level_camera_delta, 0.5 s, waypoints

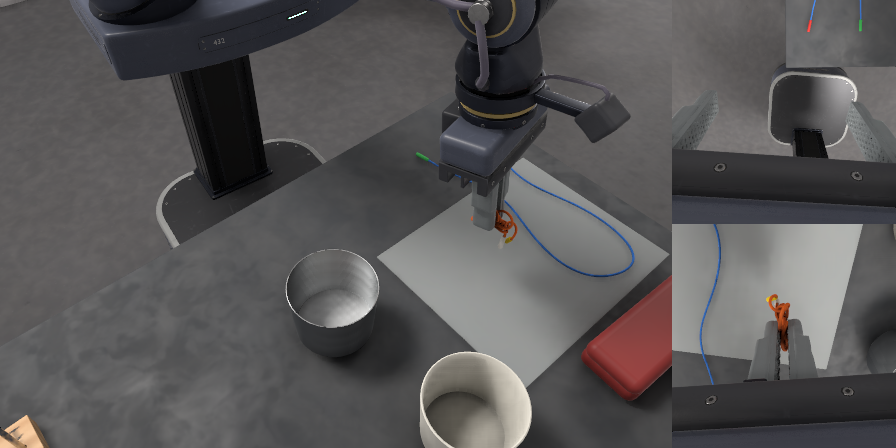R 141 413 360, 11 99 -9, -63 0 -78, 7. L 190 259 662, 0 100 0, -84 0 -54, 110. Camera 513, -2 77 64, 100 3 0

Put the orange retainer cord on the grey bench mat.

R502574502499500498498 L499500500500500500500
